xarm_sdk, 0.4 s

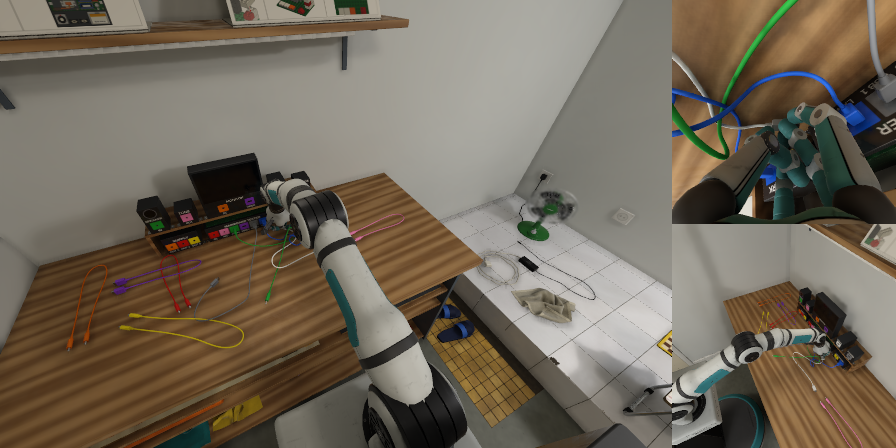R 842 34 29, 33 -8 -94, 92 -21 34, 16, tips 0 28 100, 20 -7 147, 5 -5 145, -8 11 150, -20 -6 147. Base. Camera 20 153 783, 67 -30 -68, -41 -91 0
arm.set_servo_cartesian([841.6, 34.2, 28.8, 160.2, 0.2, 76.9])
arm.set_gripper_position(87)
arm.move_thumb(0.0, 28.4, 99.7)
arm.move_index(19.9, -7.0, 146.7)
arm.move_middle(4.5, -4.6, 144.8)
arm.move_ring(-7.7, 11.1, 150.3)
arm.move_little(-19.5, -6.4, 146.7)
base.move(0.0, 0.0, 0.0)

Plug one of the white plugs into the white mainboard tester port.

arm.set_servo_cartesian([843.0, 35.2, 25.2, 160.0, 0.3, 66.3])
arm.set_gripper_position(8)
arm.move_thumb(0.0, 28.3, 99.4)
arm.move_index(19.4, -6.4, 146.2)
arm.move_middle(2.3, 0.0, 146.2)
arm.move_ring(-2.1, 4.0, 146.0)
arm.move_little(-19.6, -6.5, 146.7)
base.move(-0.1, 0.0, 0.0)
